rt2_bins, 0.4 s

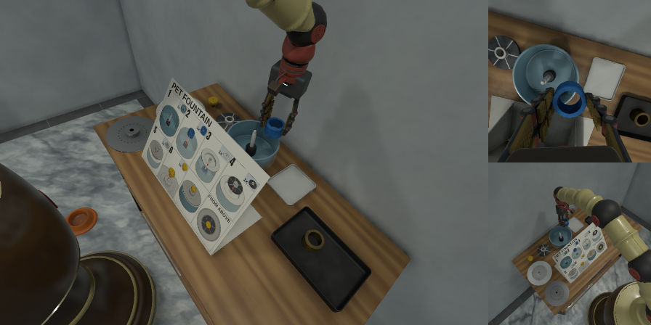R 712 -354 208, 0 -1 -100, 0 -100 1, 55. Base. Camera 190 -510 687, 56 25 -79, 54 -83 12

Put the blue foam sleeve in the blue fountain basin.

0 138 172 102 128 128 128 166 128 128 128
